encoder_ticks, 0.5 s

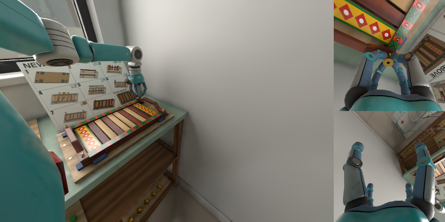R joints 93 30 -51 85 94 -113 -14, 444 -61 394, 0 0 -100, 0 100 0, 126, tips 0 -73 123, 72 0 123, 0 72 123, -72 0 123. L joints 37 59 -30 56 -113 84 158, 477 579 68, -1 0 -100, -96 28 1, 17, tips 0 12 121, 15 0 122, 0 -18 121, -15 0 122. Torso joints 535. Base. Head 42 32. Camera 143 60 330, 63 57 -53, 67 -74 0
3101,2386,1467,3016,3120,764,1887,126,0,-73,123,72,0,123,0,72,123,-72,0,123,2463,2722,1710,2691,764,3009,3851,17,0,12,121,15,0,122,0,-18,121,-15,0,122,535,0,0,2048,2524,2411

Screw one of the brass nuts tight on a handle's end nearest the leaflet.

3101,2386,1466,3016,3120,764,1886,126,0,-73,123,72,0,123,0,72,123,-72,0,123,2466,2730,1712,2699,771,3027,3855,2,0,1,115,-4,-4,112,1,2,110,4,-4,112,535,0,0,2048,2524,2411
